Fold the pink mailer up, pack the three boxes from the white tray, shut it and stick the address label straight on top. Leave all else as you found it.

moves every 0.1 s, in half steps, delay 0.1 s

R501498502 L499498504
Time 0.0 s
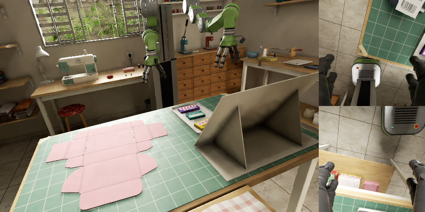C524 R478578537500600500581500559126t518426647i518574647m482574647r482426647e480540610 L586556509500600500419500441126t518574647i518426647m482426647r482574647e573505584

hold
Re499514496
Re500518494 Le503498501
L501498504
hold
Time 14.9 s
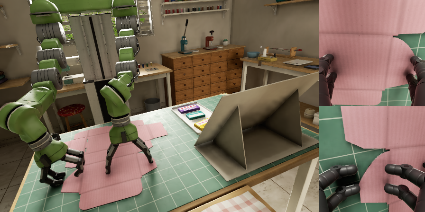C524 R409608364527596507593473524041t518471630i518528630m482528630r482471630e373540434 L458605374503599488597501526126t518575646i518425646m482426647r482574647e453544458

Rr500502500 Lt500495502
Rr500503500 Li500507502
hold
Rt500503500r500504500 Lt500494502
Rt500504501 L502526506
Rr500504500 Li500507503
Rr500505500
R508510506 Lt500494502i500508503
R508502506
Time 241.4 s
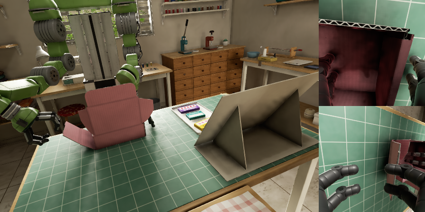C524 R379589404553580526572441535039t518472631i518528630m482528630r482472630e351543464 L458605432502600499591499541126t519574647i518426647m482427647r482574647e451561507

R569512533
R574510535
R574506533 Lm500498499
R566504530m500500501 Lm500498499
R556502525
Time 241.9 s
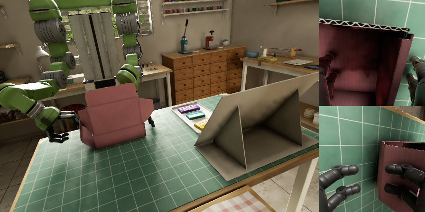C524 R396593412553581526573441535040t518472631i518528630m482528630r482472630e356550472 L458606433501600499591499541126t519574647i518425646m482426646r482574647e451561507

R543502521
R533502516 Li500518506
R526506512501500502500 Lm500498500
R517506507m500503502
hold
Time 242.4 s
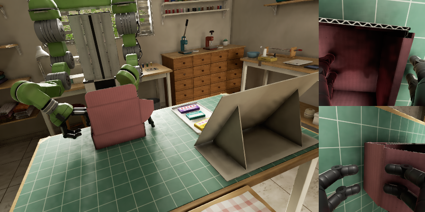C524 R406592417554580525573441535040t518472631i518528630m482527630r482472630e359553476 L458605432501600500591499541126t519574647i518426646m482425646r482574647e451561507

R503504501 Li500518506
Rm500503501 Li500519506m500501500
hold
R505504502501500502500m500503501
R511504507501506502500m500503501
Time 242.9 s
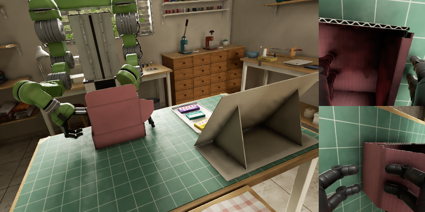C524 R407592418554581525573441535040t518472631i518528630m482527631r482472630e359553476 L458606432501600500591499541126t519574647i518426646m482425646r482574647e451561507

R515502514501512502500m500504501 Lm500501501
R519500517498512501500 Li500519506
R519502519500508500500m500506502e500522523 Lm500502501
R522506520501504502500
R526508518i500503502m500507503
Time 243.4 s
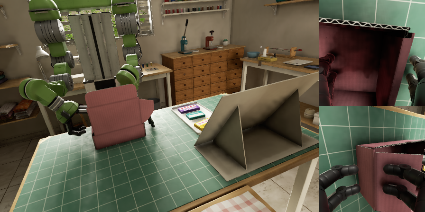C524 R410592420556581520575441528037t518472631i518525629m482525629r482472630e359557481 L458605432501600500591499541126t519574647i518426647m482425647r482574647e451561507

R525506517i500504503
R520506510m500505503
R510504505i500503502m500502502
R504504499500500500500
Rm500499500
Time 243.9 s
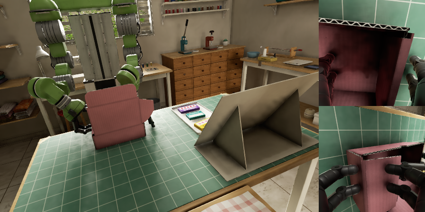C524 R415592424555581520576441528040t518472631i518528631m482532633r482472630e359559483 L458606432501600500591499541126t519574647i518426647m482425646r482574647e451561507

Rm500498499 Lm500503501
R501504497498500505500m500497499
R504508499492500520500m500496498
R506512498489500534500e516502498 Le492504503
R506514500486500539500m500497499 Lm500503501
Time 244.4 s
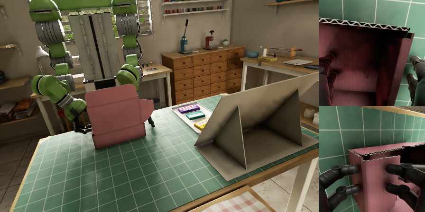C524 R415593424547586517581450530041t518472631i518529631m482530631r482472630e360559483 L458605432501600500591499541126t519574647i518426647m482425646r482574647e451561507

R506514500485500541500i500500501
R504516501485500541500
R504518499486500539500i500499500
R503522497488500536500
R501528497489500529500 Lm500504502
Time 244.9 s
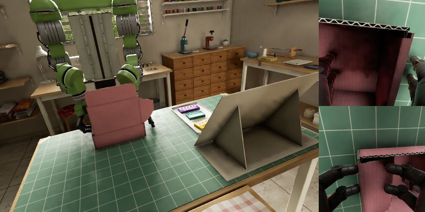C524 R415597424514599505593486534041t518472631i518529632m482527630r482472630e366557483 L458606432501600500591499541126t519574647i518426647m482425646r482574647e451561507

R501530497492500520500i500499499m500500501
R499530498496500512500
R499526498
R499522498
Lm500505502
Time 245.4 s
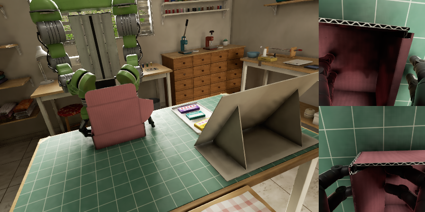C524 R415604424500600500594500535040t518472631i518528631m482528631r482472630e369558483 L458606432501600500591499541126t519574647i518426647m482425646r482574647e451561507

hold
hold
R497504497i500496500 Li500520505
Ri500495500
R494502496t500503499i500496499m500496498r500504499
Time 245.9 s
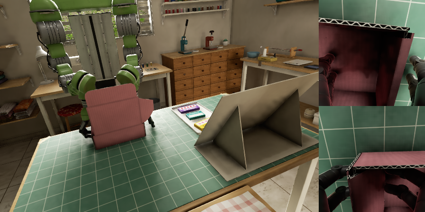C524 R414605424500600500594500535039t518472631i518527631m482528631r482472630e369558483 L458606432501600500591499541126t519574647i518426646m482425647r482574647e451561507

R492500494t500504499i500495498m500494498r500506499 Li500520506
R492502494t500504499m500493498r500506499
R494500494t500503499i500494497r500505499 Lm500506501
R492498494r500502499
R492498494 Lm500506502
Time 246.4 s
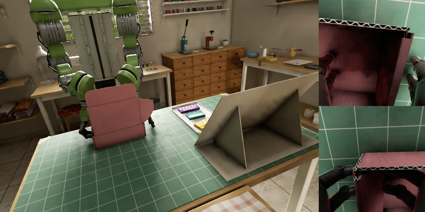C524 R413606423500600500594500535033t518477629i518526631m482525630r482478629e368558483 L458606432501600499591499541126t519574647i518425646m482425646r482574647e451561507

R492498494
R492496494 Li500521507
R492496494
Lm500506503
Li500522507
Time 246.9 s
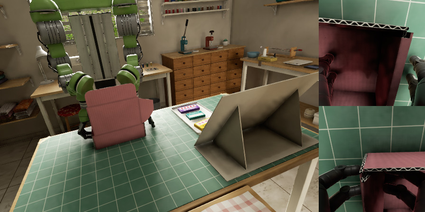C524 R412606423500600500594501535033t518477629i518527632m482525631r482479629e368559484 L458606432501600500591500541126t519574647i518425646m482425646r482574647e451561507

Lm500507503
hold
hold
Li500522506
hold
hold
Li500522506
Lm500507502
Li500522506
hold
Li500522506
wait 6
Lm500506503
Li500522505
hold
hold
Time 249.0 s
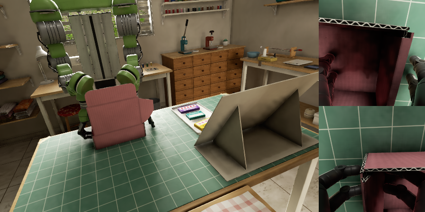C524 R412606423499600500594501535033t518477629i518527632m482525631r482479629e368559484 L458606432501600499591500541126t519574647i518426646m482426647r482574647e451561507

Li500523506
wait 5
Lm500507502
Li500524507
hold
hold
hold
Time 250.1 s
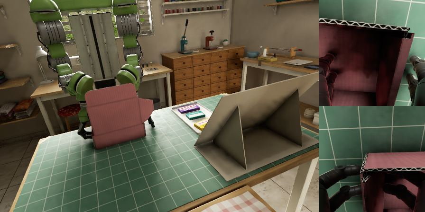C524 R412606423499600500594501535033t518477629i518527632m482525631r482479629e368559484 L458606432501600499591500541126t519574647i518426646m482426646r482574647e451561507

hold
hold
hold
Li500524507
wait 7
Lm500506503
hold
hold
hold
hold
Lm500506502
hold
Li500525506
hold
hold
hold
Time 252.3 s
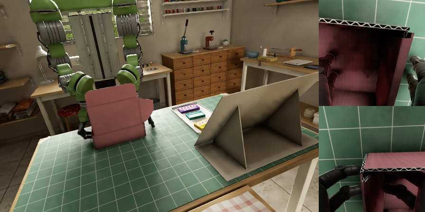C524 R412606423499600500594501535033t518477629i518527632m482525631r482479629e368559484 L458606432501600499591500541126t519574647i518426647m482426647r482574647e451561507

hold
hold
hold
Lm500506501
hold
hold
Lm500505502
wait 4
Lm500504502
Li500524507
hold
Lm500504502
Li500525507
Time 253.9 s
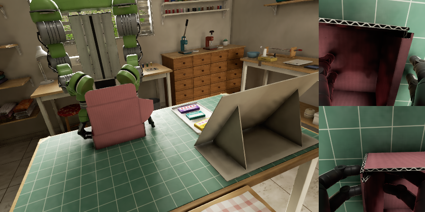C524 R412606423499600500594501535033t518477629i518527632m482525631r482479629e368559484 L458606432501600499591500541126t519574647i518425647m482426647r482574647e451561507

hold
hold
hold
hold
hold
hold
Li500526506
hold
hold
hold
hold
hold
hold
hold
hold
Li500526507
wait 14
Li500527507m500504501
hold
hold
hold
hold
hold
hold
hold
hold
Lm500503502
hold
hold
hold
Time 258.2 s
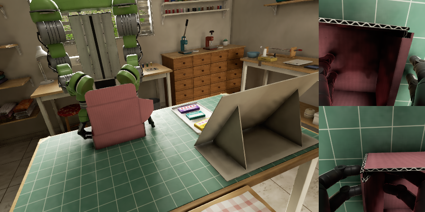C524 R412606423499600500594501535033t518477629i518527632m482525631r482479629e368559484 L458606432501600500591500541126t519574647i518426647m482426647r482574647e451561507

hold
hold
hold
hold
Li500528507
Lm500504501
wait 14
Lm500503502
hold
hold
hold
hold
hold
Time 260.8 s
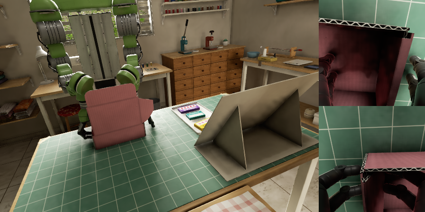C524 R412606423499600500594501535033t518477629i518527632m482525631r482479629e368559484 L458606432501600499591500541126t519574647i518426647m482426647r482574647e451561507

hold
hold
hold
Li500529506
Lm500504501
hold
hold
Li500528507m500503501
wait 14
Li500529508
hold
hold
hold
hold
hold
Li500528507
hold
Li500528506
hold
hold
hold
Lm500502501
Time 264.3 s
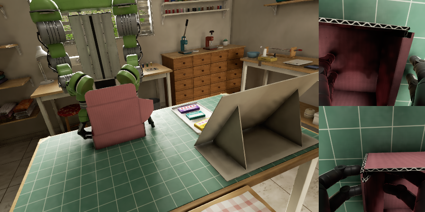C524 R412606423499600500594501535033t518477629i518527632m482525631r482479629e368559484 L458606432500600500591500541126t519574647i518426647m482426647r482574647e451561507

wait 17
Lm500502501
hold
Li500527506
hold
hold
R504494501t500499501i500497498m500498500r500497502 L503508508m500502501
R508494504i500496498 L503482509507500485500
R505496502t500499501 L506448511505504490500
Re500502500 L511422513501510496500i500511502m500499500e501448502
Rm500499500 L521418518495524504500i500484497
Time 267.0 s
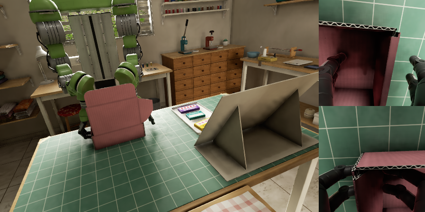C524 R413606423500600500594500535032t518476630i518524630m482524631r482476630e368559484 L459601433504600502591496540109t519574647i518449652m482428647r482574647e451558507

L532432523493538511500i500477495m500499499
L543460525492548513500i500479495
L549482523490554514500
L549496523488556515500
Rr500501500 L543500521486556515500
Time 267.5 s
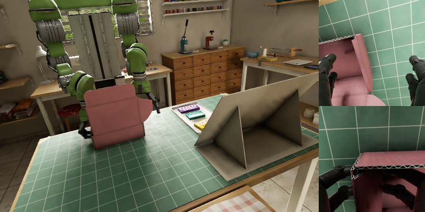C524 R413606423500600500594500534032t518476630i518524630m482524631r482476631e368559484 L468586439493600495600507506126t519574647i518428648m482427647r482574647e453549512

Rt500501501 L536504517482554515500i500499499
Ri500499500m500501500 L530508513478554514500
L522510509475552513500
Rt500501500 L519512506473550514500
L518512504471550515500
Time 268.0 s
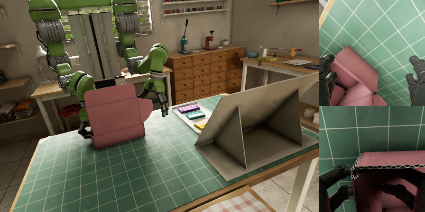C524 R413606423500600500594500534031t518476631i518524630m482524631r482476631e368559484 L477588442474596486587517454126t519574647i518426647m482426646r482574647e456549515

Rt500501499m500499500 L518514502469550515500
L516516503469550515500
L516516503469550515500
L515514501469548515500
L513514502471546515500
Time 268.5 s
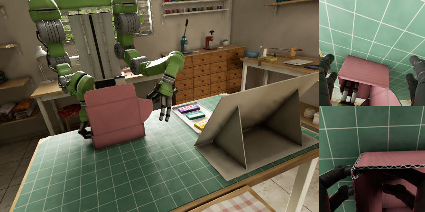C524 R413606423500600500594500534031t518476631i518523630m482524631r482476631e368559484 L480591442454586478558511419126t519574647i518426646m482426646r482574647e461549514

L507508502480528509500
Ri500500501
R499498503
hold
Rt500500499
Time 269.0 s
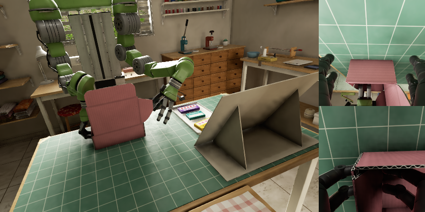C524 R413606423500600500594500534031t518476631i518524631m482524631r482476631e368559484 L483593442441578478535500406126t519574647i518426646m482426646r482574647e466548511

hold
R499498503
R498496505i500499499
L499498503
R497498503
Rt500500501
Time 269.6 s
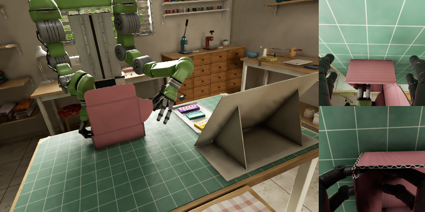C524 R413605424500600500594500534032t518476630i518524631m482524631r482476631e368559484 L483593442441578478535500406126t519574647i518426646m482426646r482574647e466549511

hold
hold
Lt499504498i500496498m500496498r500504498
Lt499513492i500487493m500486493r500513493
Lt500522486i500478487m500478487r500522487
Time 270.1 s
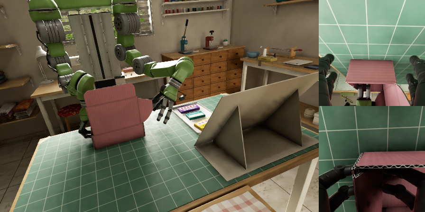C524 R413605424500600500594500534032t518476631i518524631m482524631r482476631e368559484 L483593442441578478535500406126t519574646i518425646m482426646r482575646e466548511

Lt500523483i500476484m500476484r500524484
Lm500483488
Rt500501499i500499499
Rr500501499 Lt500501498
hold
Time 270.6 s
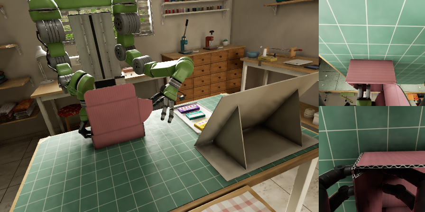C524 R413605424500600500594500534032t518476631i518524631m482524631r482476631e368559484 L483593442441578478535500406126t518601627i518399629m482399629r482601630e466548511

L496500501t500498502i500503502m500502502r500498502
L482516496498502505500t500492506i500509505m500509505r500491505
Re502498499 L464536489497502510500t500498502i500502501m500502501r500498501e492536501
L455542486495500510500t500491506i500512508m500512508r500488508
Ri500499500 L453534487496500508500t500495504i500504502m500501500r500498501
L455522486498500505500i500505502m500504501r500496502
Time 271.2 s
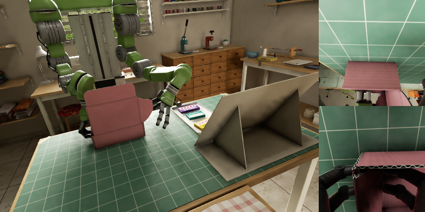C524 R413606424500600500594500534031t518476630i518524630m482524631r482476630e368559484 L476599440437574477534500406126t518596631i518405633m482404633r482596633e464556511

L458512490t500498502i500501500m500501499r500498500
L462506490t500501499m500500499r500501499
Rt500500501 L465506491t500493504i500514507m500512507r500488506
L472502493t500501500i500500501m500501501r500499501
L484500497t500495503i500507504m500509505r500491505
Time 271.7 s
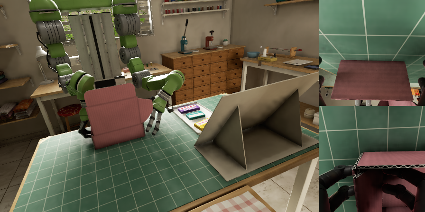C524 R413605424500600500594500534031t518476630i518524630m482524631r482476630e368558484 L467603437435573476534500406126t518591635i518410636m482409635r482591635e461570512

Ri500499500 Lt500502499i500493497m500497498r500504498
hold
Rt500500499 Li500495497m500495498
Lt500497502i500505503m500502502r500497502
Lt500491507i500512508m500509507r500490507
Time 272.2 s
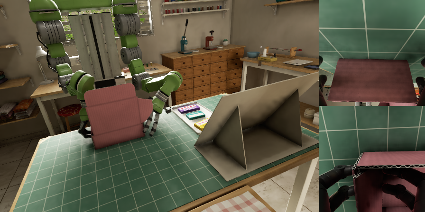C524 R413605424500600500594500534032t518476631i518524631m482524631r482476630e368558484 L464603436435572476534500406126t518589636i518411637m482411637r482589637e460572512

Re500498500 Lt500489508i500512508m500512508r500489508e501508497
Rr500500501 L499500503t500489507i500512506m500512507r500489507
Lt500491504i500507503m500506503r500499500
Lt500498501i500501501m500500501r500498501
Rr500501500 Lt500502498i500505502m500505502r500492503
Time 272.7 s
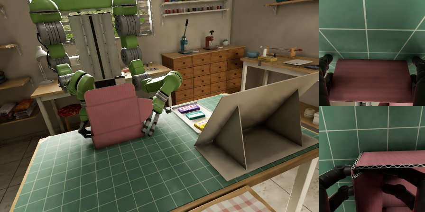C524 R413605424500600500594500534032t518476630i518524631m482524631r482476631e367558484 L464603436435572476534500406126t518576645i518424645m482422644r482580644e461573512

Rt500501500 Lt500500499i500509503m500509503r500488505
Rr500501499
Lm500508503
Rt500501500
hold
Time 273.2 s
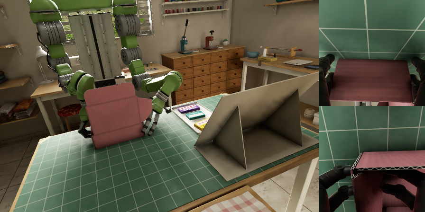C524 R413605424500600500594500534032t518476631i518524631m482524631r482476631e368558484 L464603436435572477534501406126t518575645i518427646m482424645r482577644e461573512

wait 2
L498498501500500500500
hold
L498500501
Rr500502499
hold
R498500501t500502500 L497502499498500501500
R497500497 L495502498496500501500
R497500497i500500501 L495500498496502501500
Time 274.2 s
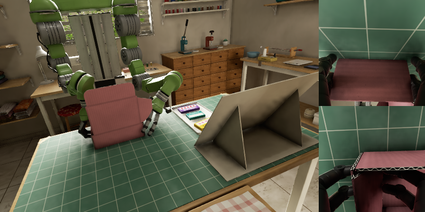C524 R413605424500600500594500534031t518476631i518524631m482524631r482476630e368558484 L464603436435572477535501406126t518575645i518429647m482424645r482577645e461573512

R497500499t500501500 L495498498
L496500499498500501500
Rr500501500 L496500501
Ri500500499
hold
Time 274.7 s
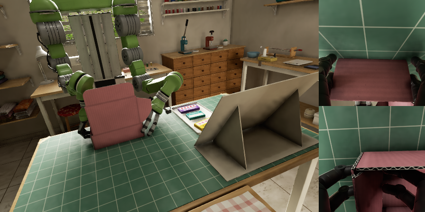C524 R413605423500600500594500534031t518477631i518524631m482524631r482476630e367558484 L464603435434571476534500406126t518575645i518430647m482424645r482577645e461574511

R497490499490502497500i500498499
R493470492476504492500t500505498i500491497m500492497r500508497
R493460487462506488500t500510495i500484493m500485492r500514493
R498464484455508486500t500512493i500481490m500482490r500517491
R503470480452508485500t500508496i500488495m500489495r500511495
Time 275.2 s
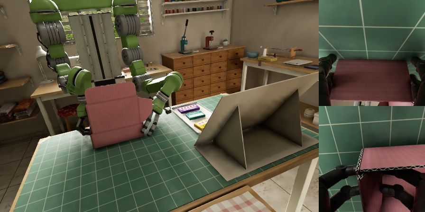C524 R412601421505599484595500532022t518480629i518518629m482518628r482482628e364561490 L464603435434571476534500406126t518575645i518430647m482424645r482577645e461574511

R505472479450508484500t500507498i500494498m500492498r500507498 Lt500498501i500497499m500503501r500495502
R505476483453518487500t500506499i500498500m500495499r500503500 Lt500497502m500503501r500493503
R501482491461532491500t500504498i500501501m500497499r500499501 Li500496499m500503501r500491504
R499488496469542496500t500504498i500504503m500498499r500495503 Li500497499r500490504
R496492501476548498500t500504498i500506504m500498499r500496502 Li500500499m500503501r500489504
